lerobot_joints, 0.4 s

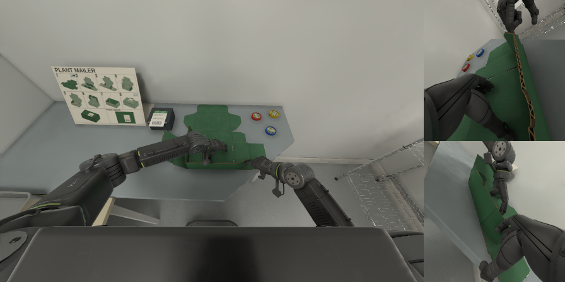R joints -20 35 -6 124 50 -52 -27, 364 -183 40, 13 12 -98, 70 69 18, 44, tips 13 2 100, 13 80 103, 5 37 62, -9 33 55, -18 33 50. L joints 45 26 -78 93 45 -44 7, 460 -27 13, 3 -3 -100, -49 87 -4, 81, tips 12 11 103, 17 -89 104, 3 -89 106, -10 -90 102, -23 -88 86. Torso joints 779. Base. Head 0 56. Camera 119 1 638, 56 0 -83, 0 -100 0
{"right_j1.pos": -20.2, "right_j2.pos": 34.8, "right_j3.pos": -6.1, "right_j4.pos": 124.2, "right_j5.pos": 49.6, "right_j6.pos": -52.4, "right_j7.pos": -27.3, "right_grip.pos": 55, "right_thumb_x.pos": 12.9, "right_thumb_y.pos": 1.9, "right_thumb_z.pos": 99.7, "right_index_x.pos": 12.9, "right_index_y.pos": 80.1, "right_index_z.pos": 103.2, "right_middle_x.pos": 5.3, "right_middle_y.pos": 36.8, "right_middle_z.pos": 62.2, "right_ring_x.pos": -8.6, "right_ring_y.pos": 33.5, "right_ring_z.pos": 55.3, "right_little_x.pos": -18.1, "right_little_y.pos": 32.9, "right_little_z.pos": 50.0, "left_j1.pos": 45.2, "left_j2.pos": 25.8, "left_j3.pos": -78.1, "left_j4.pos": 92.6, "left_j5.pos": 45.0, "left_j6.pos": -44.0, "left_j7.pos": 6.8, "left_grip.pos": 100, "left_thumb_x.pos": 12.4, "left_thumb_y.pos": 10.8, "left_thumb_z.pos": 103.0, "left_index_x.pos": 17.3, "left_index_y.pos": -89.1, "left_index_z.pos": 103.9, "left_middle_x.pos": 3.3, "left_middle_y.pos": -89.4, "left_middle_z.pos": 105.6, "left_ring_x.pos": -10.5, "left_ring_y.pos": -89.9, "left_ring_z.pos": 102.2, "left_little_x.pos": -23.3, "left_little_y.pos": -87.8, "left_little_z.pos": 85.7, "t1.pos": 779.3, "forward.pos": 0.0, "left.pos": 0.0, "turn_left.pos": 0.0, "pan.pos": 0.1, "tilt.pos": 56.0}

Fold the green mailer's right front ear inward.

{"right_j1.pos": -1.0, "right_j2.pos": 38.0, "right_j3.pos": -16.8, "right_j4.pos": 112.2, "right_j5.pos": 67.3, "right_j6.pos": -60.8, "right_j7.pos": -44.7, "right_grip.pos": 70, "right_thumb_x.pos": 13.6, "right_thumb_y.pos": -10.8, "right_thumb_z.pos": 103.2, "right_index_x.pos": 14.4, "right_index_y.pos": 87.5, "right_index_z.pos": 103.9, "right_middle_x.pos": 5.3, "right_middle_y.pos": 36.1, "right_middle_z.pos": 61.5, "right_ring_x.pos": -8.6, "right_ring_y.pos": 33.5, "right_ring_z.pos": 55.4, "right_little_x.pos": -17.9, "right_little_y.pos": 32.9, "right_little_z.pos": 50.1, "left_j1.pos": 45.4, "left_j2.pos": 24.8, "left_j3.pos": -78.7, "left_j4.pos": 90.7, "left_j5.pos": 46.1, "left_j6.pos": -44.9, "left_j7.pos": 6.3, "left_grip.pos": 91, "left_thumb_x.pos": 14.4, "left_thumb_y.pos": 7.0, "left_thumb_z.pos": 104.0, "left_index_x.pos": 16.8, "left_index_y.pos": -89.3, "left_index_z.pos": 103.9, "left_middle_x.pos": 2.3, "left_middle_y.pos": -90.4, "left_middle_z.pos": 105.6, "left_ring_x.pos": -10.5, "left_ring_y.pos": -90.0, "left_ring_z.pos": 102.1, "left_little_x.pos": -23.2, "left_little_y.pos": -88.0, "left_little_z.pos": 85.9, "t1.pos": 778.1, "forward.pos": 0.0, "left.pos": 0.0, "turn_left.pos": 0.0, "pan.pos": 0.1, "tilt.pos": 56.0}
